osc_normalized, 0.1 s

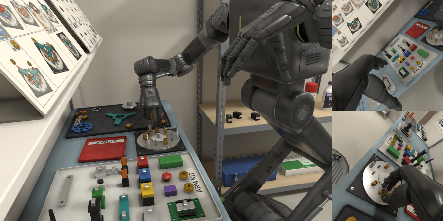R 367 -172 783, 0 0 -100, 22 98 0, 12, tips 13 32 124, 24 59 125, 6 60 125, -10 43 56, -22 42 51. L 302 262 1053, -1 0 -100, -91 41 1, 96, tips 15 12 123, 21 -106 124, 4 -106 125, -13 -107 122, -28 -104 102. Base. Camera 648 648 1185, -34 -86 -38, -92 38 -4

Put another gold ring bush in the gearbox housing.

[-0.015, -0.034, 0.082, -0.002, -0.001, 0.028, 0.52, 0.000, 0.000, 0.000, 0.000, 0.000, 0.000, 0.000, 0.000, 0.000, 0.000, -0.006, 0.025, 0.006, -0.006, 0.025, 0.000, 0.000, 0.000, 0.000, 0.000, 0.000, -1.00, 0.000, 0.000, 0.000, 0.000, 0.000, 0.000, 0.000, 0.000, 0.000, 0.000, 0.000, 0.000, 0.000, 0.000, 0.000, 0.000, 0.000, 0.000]
